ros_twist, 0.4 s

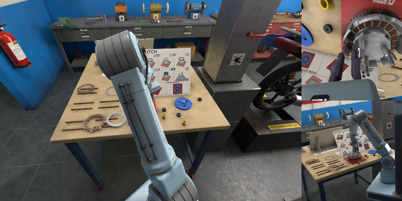R 469 -244 81, -5 -17 -98, 23 96 -18, 19. Head -40 42. Camera 4 131 611, 57 -48 -67, -64 -76 0

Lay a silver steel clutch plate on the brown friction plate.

twist: {linear: {x: -0.022, y: 0.073, z: 0.115}, angular: {x: 0.03, y: -0.08, z: -0.51}}
gripper: {position: 0.019}
head: {pan: 0.00, tilt: 0.00}
